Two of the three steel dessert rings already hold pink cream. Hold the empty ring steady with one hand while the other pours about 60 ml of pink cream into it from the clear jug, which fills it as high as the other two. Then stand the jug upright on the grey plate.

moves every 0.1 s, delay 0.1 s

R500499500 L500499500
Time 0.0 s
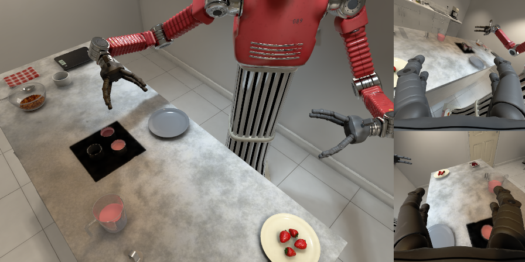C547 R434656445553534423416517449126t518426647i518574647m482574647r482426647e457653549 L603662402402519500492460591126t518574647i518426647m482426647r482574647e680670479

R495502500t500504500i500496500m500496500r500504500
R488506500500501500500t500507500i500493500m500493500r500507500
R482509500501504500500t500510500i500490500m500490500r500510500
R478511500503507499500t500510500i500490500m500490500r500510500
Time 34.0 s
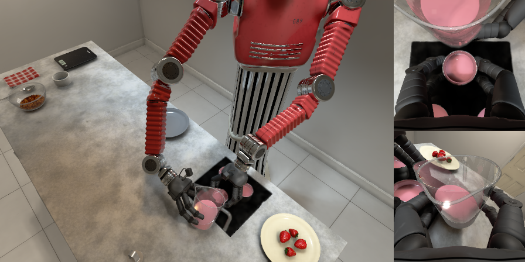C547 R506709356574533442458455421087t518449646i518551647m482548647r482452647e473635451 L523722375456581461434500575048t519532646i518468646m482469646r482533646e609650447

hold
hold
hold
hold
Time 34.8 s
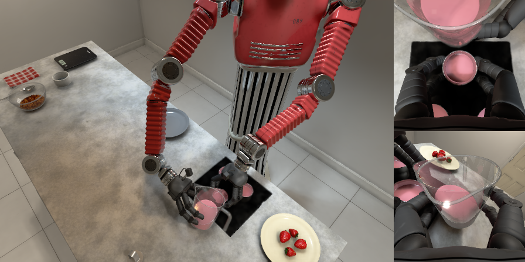C547 R506709356574533442458455421087t518449646i518551647m482548647r482452647e473635451 L523722375456581461434500575048t519532646i518468646m482469646r482533646e609650447

R490490511504500497500 L500497501t500504500i500499500m500499500r500500501
R488489518506500496500 Lt500516501i500484501m500484501r500515501
R489490525506500495500 Lt500520500i500479500m500479500r500520500
R488491531507500494500 Li500480500m500480500r500521499
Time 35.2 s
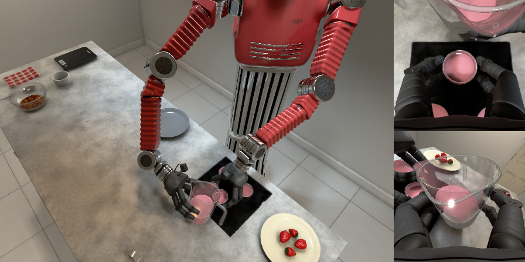C547 R502706361576533444456462419087t518449646i518551647m482548647r482452647e467631453 L522722374456581461434500575065t519542647i518461647m482461647r482539648e609650447

R487492536508500493500 Li500490499m500489499r500512499
R486491539508501493500 Lm500496499r500503499
R486492542508502493500 L501497502r500499500
R486492544507503493500 L504491505
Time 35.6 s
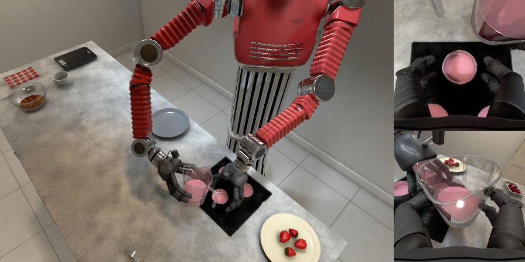C547 R496704376578532446451476416087t518449646i518551647m482548647r482452647e455624462 L522722374456581461434500575090t519553647i518447647m482447646r482554646e610650447

R487493545506504493500 L509484508
R487493545506505494500 L513477511
R488493545506506495500 L516472513
R488494545505507495500 L519469516
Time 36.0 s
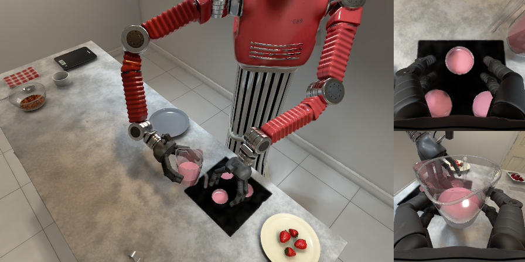C547 R490702395577531444444489418087t518449646i518551647m482548647r482452647e443618476 L526715378456581461434500575090t519553647i518447647m482447646r482553647e618652445

R488495545504508495500 L523467518
R487495546503508496500 L529465521
R488495545502508497500 L534465523
R488496545501508498500 L540469524500499500500
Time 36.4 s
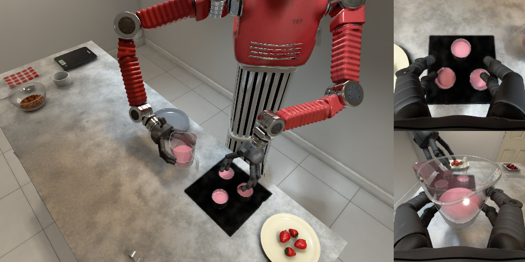C547 R485700414571530436434497425087t518449646i518552647m482548647r482452647e435614493 L537701386456581461433500575090t519553647i518447647m482447646r482553647e636654443

R488497546501508498500 L545472524500498501500e548504507
R489496545500508499500 L547478523500497501500
R489497545500508500500 L550482522499495501500
R488498545500508500500 L552486521498494501500
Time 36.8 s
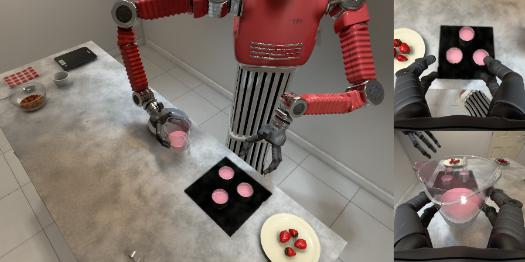C547 R479699432563529428425500434087t518449646i518552647m482548647r482452647e432609509 L556690396457580458431500572090t519553647i518447647m482447646r482553647e656655446

R488499546500508500500 L553490521498493501500
R488500546500508500500 L554492519499493502500
R489500544499507500500 L554494517499494502500
R488502544500506500500 L556496516498494501500
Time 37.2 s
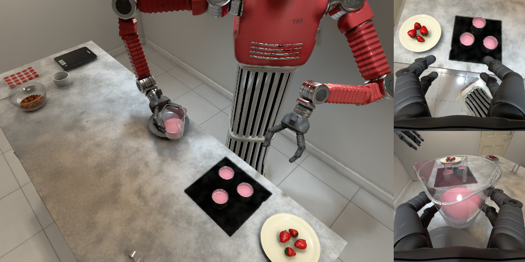C547 R474699451554529421417499444087t518449646i518552647m482548647r482452647e431604520 L579686404459578452424500565090t519553647i518447647m482447646r482553647e677655455

R489503542500504500500 L554498515498494501500
R489505540500503500500 L554499512498493502500
R491507534 L550500510499494502500
R493509528500501499500 L546501509499496501500
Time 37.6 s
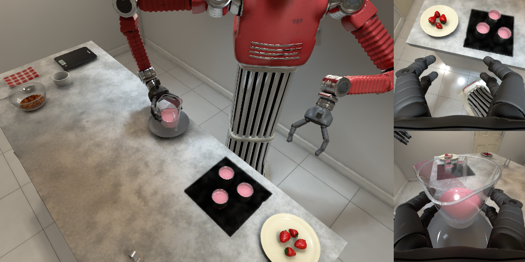C547 R469702469549529418414499449087t518449646i518552647m482548647r482452647e431602524 L602686410462575446418500557090t519553647i518447647m482447646r482553647e698649469

R494510522 L541500507499497500500
R496511516 L536501505
R497511511e502513493 L531500503500498500500
R499507505e502510497 L525501502
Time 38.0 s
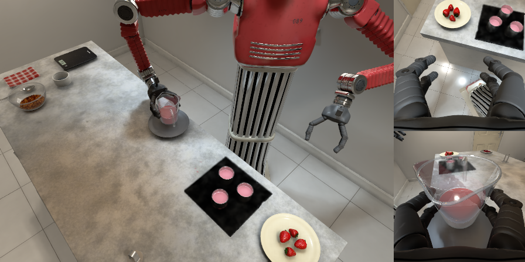C547 R466707477549529418414500449087t518449646i518552647m482548647r482452647e431607520 L619686413464575444416500554090t519553647i518447647m482447646r482553647e713639481

R500502502 L519500502
L511499501
hold
hold
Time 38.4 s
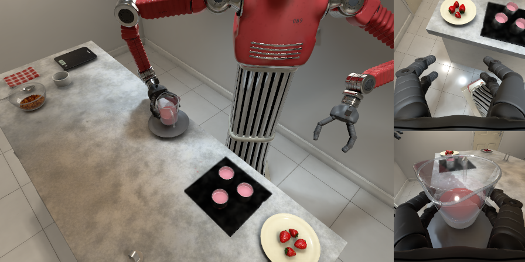C547 R466708478549529418414500449087t518449646i518552647m482548647r482452647e431609519 L626687413464575444416500554090t519553647i518447647m482447646r482553647e718632486

hold
L500499500
hold
hold
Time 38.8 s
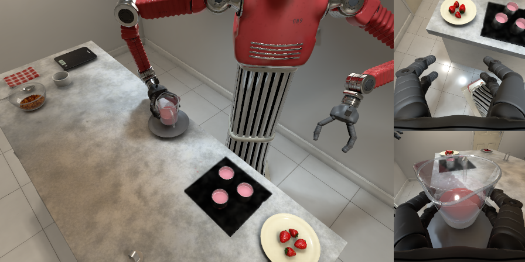C547 R466708478549529418414500449087t518449646i518552647m482548647r482452647e431609519 L626687413464575444416500553090t519553647i518447647m482447646r482553647e718632486

hold
R499503500
R498507500500500501500
R499510500
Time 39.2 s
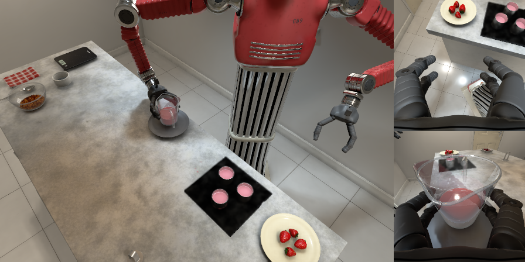C547 R466709478549529418414500449087t518449646i518552647m482548647r482452647e431610519 L626687413464575444416500554090t519553647i518447647m482447646r482553647e718632486

R499511500
R500509500501500500500
R500507500
R500505500
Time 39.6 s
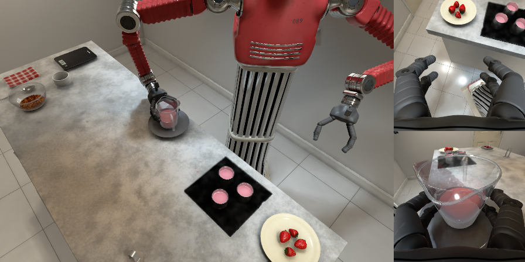C547 R465714478548530418414500449087t518449646i518552647m482548647r482452647e432614517 L626687413464575444416500554090t519553647i518447647m482447646r482553647e718632486

R500504501
hold
hold
hold
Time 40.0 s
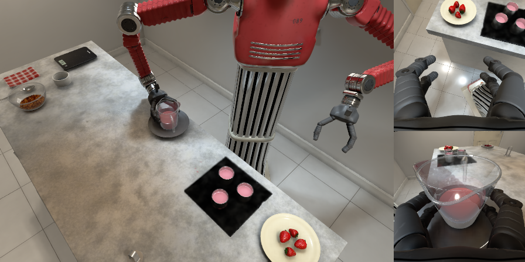C547 R466716478548530418414500449087t518449646i518552647m482548647r482452647e432616516 L626687413464575444416500554090t519553647i518447647m482447646r482553647e718632486

hold
hold
hold
hold
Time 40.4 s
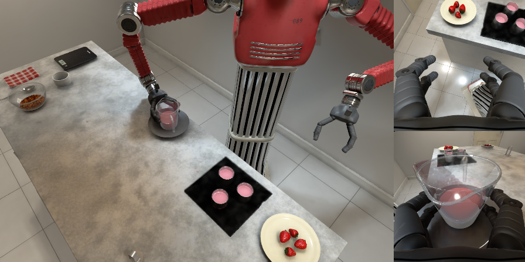C547 R465716478548530418414500449087t518449646i518552647m482548647r482452647e432616516 L626687413464575444416500554090t519553647i518447647m482447646r482553647e718632486

hold
R500498500t500514500i500479500m500480499r500521499
R500497500t500504500i500494500m500494500r500506500
Rt500499500i500501500m500501500r500499500
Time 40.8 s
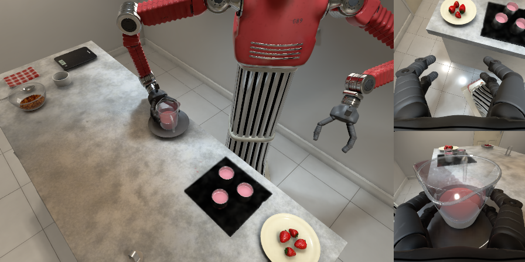C547 R465716478548530418414500449087t518449646i518552647m482549647r482452647e432616516 L626687413464575444416500554090t519553647i518447647m482447646r482553647e718632486

hold
Rt500499500r500499500
R500498501i500500501m500501500
R497497506t500497500i500503500m500503500r500497500
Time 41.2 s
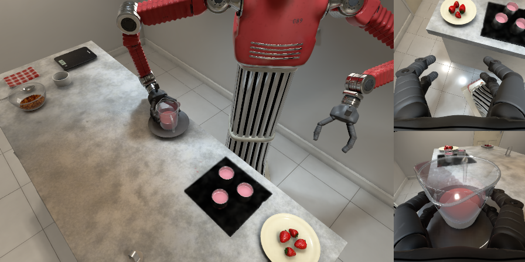C547 R465715478548530418414500449091t518447646i518554646m482551646r482449647e432616516 L626687413464575444416500554090t519553647i518447647m482447646r482553647e718632486

R494495511t500494500i500507500m500508500r500492500
R491493515t500490500i500511499m500511500r500489500
R490491517t500490500i500511500m500511500r500488500
R488488518t500491500i500510500m500511500r500489500
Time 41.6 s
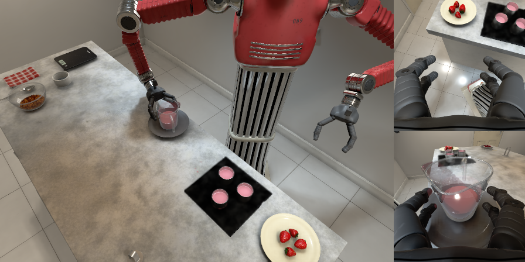C547 R463713483548530418414500449108t518439646i518562647m482559647r482441647e432614518 L626687413464575444416500554090t519553647i518447647m482447646r482553647e718632486

R486486519t500490500i500510500m500511500r500489500
R485483518t500494501i500506500
R485480517t500497500i500502500
R486479515i500499500
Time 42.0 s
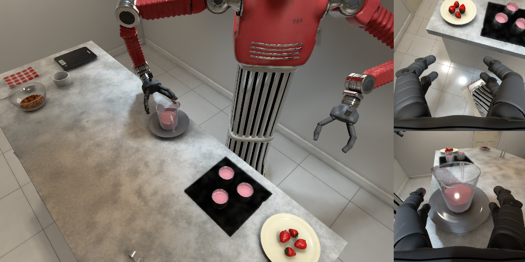C547 R457707490548530418414500449126t518428647i518574646m482572647r482428647e431610520 L626687413464575444416500554090t519553647i518447647m482447646r482553647e718632486

R487480512
R489481507i500499500
R491483504
R493485502
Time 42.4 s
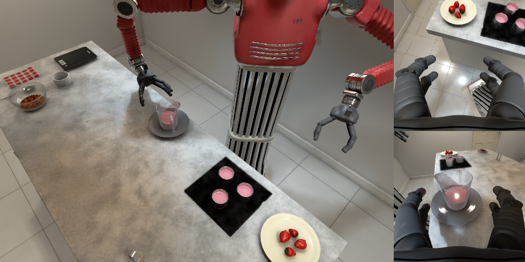C547 R452699494548531418414500449126t518428646i518572647m482572647r482428647e431602524 L626687413464575444416500554090t519553647i518447647m482447646r482553647e718632486

R495488501
R498493501
hold
R500499500
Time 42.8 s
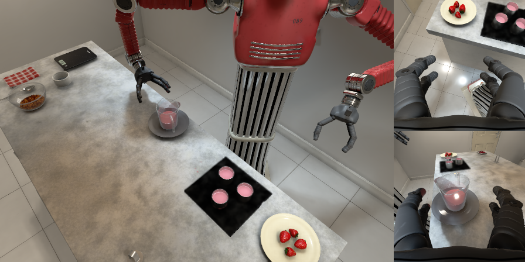C547 R450695495548530418414500449126t518428646i518572647m482572647r482428647e431598526 L626687413464575444416500554090t519553647i518447647m482447646r482553647e718632486

hold
hold
hold
R496493495501501500500t500504500i500497500m500497500r500503500
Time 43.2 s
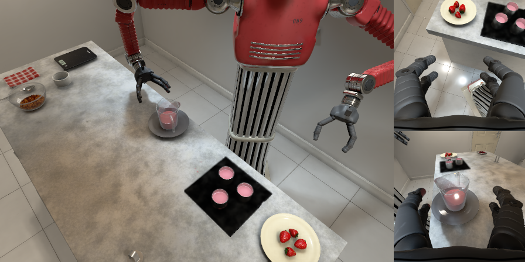C547 R450695495548530418414500449126t518428646i518572647m482572647r482428647e431598526 L626687413464575444416500554090t519553647i518447647m482447646r482553647e718632486

R492486489t500507500i500493500m500493500r500507500
R490483483501502500500t500510500i500490500m500490500r500510500
R490483476502505500500t500510500i500489500m500489500r500510500
R492484468504508501500t500508500i500489500m500489500r500510500
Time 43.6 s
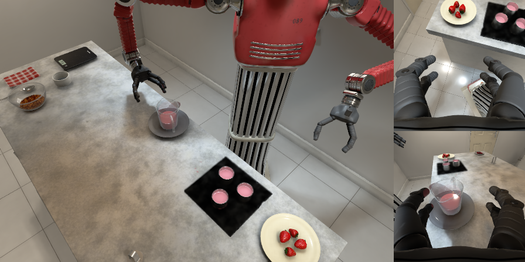C547 R447691489546532417413500451110t518437647i518563647m482563647r482437647e431592528 L626687413464575444416500553090t519553647i518447647m482447646r482553647e718632486

R495486463506511501500t500506500i500496500m500496500r500504500
R499489461507514500500t500505500i500496500m500496500r500504500
R503492459508516499500t500504500i500497500m500496500r500504500
R507495458508517499500t500499500
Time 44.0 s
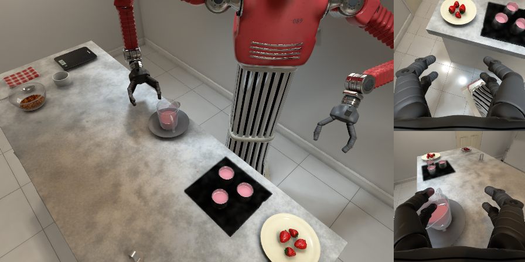C547 R445686473531539414405504468095t518446647i518556647m482556647r482443647e433582532 L626687413464575444416500553090t519553647i518447647m482447646r482553647e718632486

R511497459508517498500t500501500m500498500
R514499462507517498500t500502500i500494500m500494500r500505500
R515500466507516497500t500499500i500499500m500499500r500501500
R516501468507515497500t500501500i500497500m500497500r500503500
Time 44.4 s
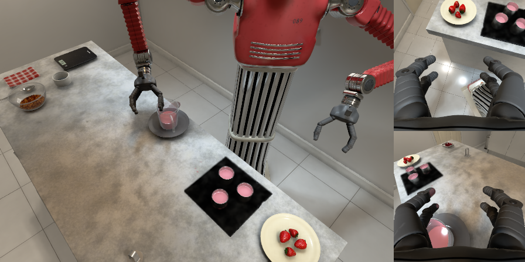C547 R449686456511548413401509493089t518447647i518551647m482551647r482448647e434579534 L626687413464575444416500553090t519553647i518447647m482447646r482553647e718632486

R516501472506514497500i500502500m500503500r500498500
R517502474505514497500t500501500m500502500e494512483
R518502474505514496500
R518503474506514496500
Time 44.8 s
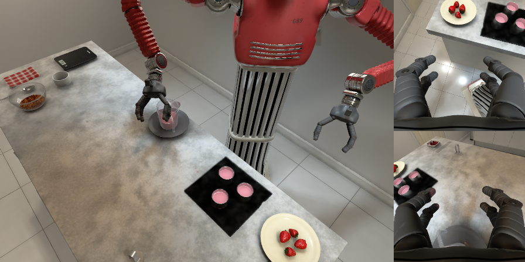C547 R456687444496556417402513514089t518447647i518552647m482552647r482447647e433584531 L626687413464575444416500553090t519553647i518447647m482447646r482553647e718632486

R521503472506516497500
R525504471506517496500
R527505471506518496500
R529505470506518496500
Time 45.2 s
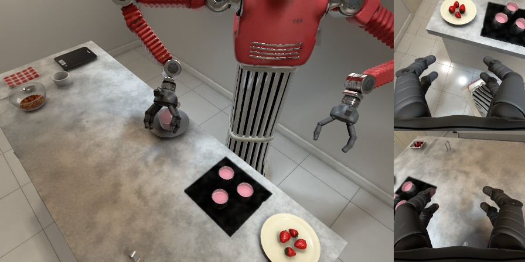C547 R465689432481563425409517537090t518447647i518553647m482552647r482447647e431596521 L626687413464575444416500553090t519553647i518447647m482447646r482553647e718632486

R533505470507518495500
R534505471507518495500
R534505472507518496500
R537505471507518496500
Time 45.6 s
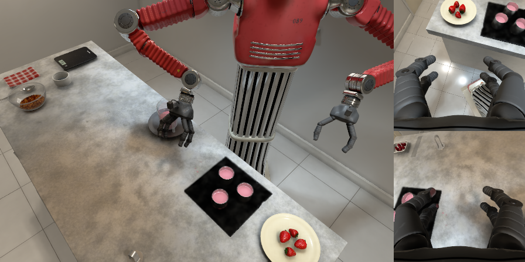C547 R478691419467571438423518561090t518447647i518553647m482552647r482447647e434618503 L626687413464575444416500553090t519553647i518447647m482447646r482553647e718632486

R539506471507518496500
R541506472507517496500
R545506472507517495500
R547506473507517495500
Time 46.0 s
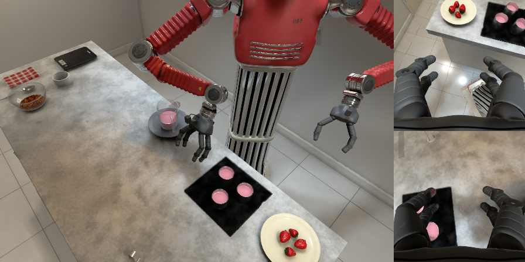C547 R495695407458579456442514580090t518447647i518553647m482552647r482447647e449637480 L626687413464575444415500553090t519553647i518447647m482447646r482553647e718632486

R549507474508516494500e553518451
R551508475508515494500e552508453
R551508476507515495500e553500456
R550508479505514496500e555501464
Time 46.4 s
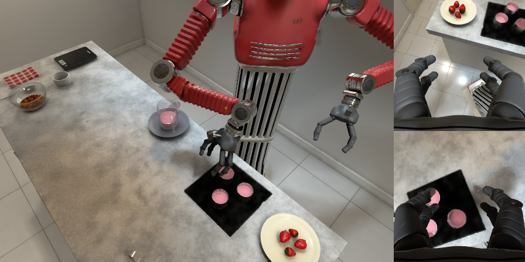C547 R516699397457587476464508593090t518447647i518553647m482552647r482447647e471645459 L626687413464575444415500553090t519553647i518447647m482447646r482553647e718633486

R551509480504514498500
R552511481503514499500
R551512483502514500500
R548512485502513500500
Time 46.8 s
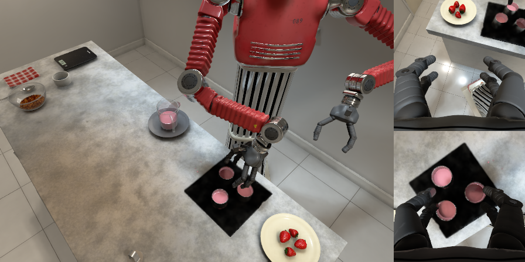C547 R538703389456589491485502599090t518447647i518553647m482552647r482447647e497646446 L626687413464575444415500553090t519553647i518447647m482447646r482553647e718632486

R543513488501511500500
R538514490500509500500
R530515493500506500500
R524516495500504500500
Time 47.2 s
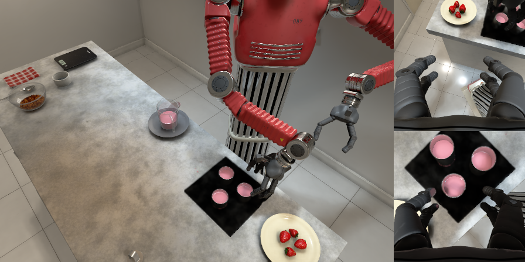C547 R556710384454589500501500600090t518447647i518553647m482552647r482447647e523644441 L626687413464575444415500553090t519553647i518447647m482447646r482553647e718633486

R517516497
R511515499
R505511500
hold
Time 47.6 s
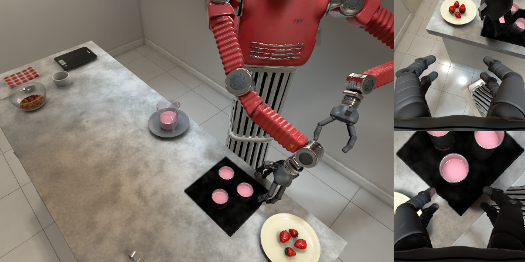C547 R563717383454589502503500600090t518447647i518553647m482552647r482447647e538642442 L626687413464575444416500553090t519553647i518447647m482447646r482553647e718633486

hold
hold
R500502501
R500506501
